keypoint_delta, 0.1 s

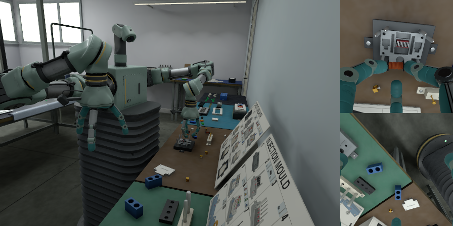R -201 244 614, 0 100 0, -6 0 100, 142, tips 0 -82 147, 71 41 147, -71 41 147. L 114 407 1081, 0 100 0, -34 0 94, 28, tips 0 21 146, 19 -12 147, -19 -11 146. Base. Camera 485, 1 26 96, 100 -4 0

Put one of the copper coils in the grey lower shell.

R500500500 L494525509506500497495500503t500500500i499501500m500500500 B500500500
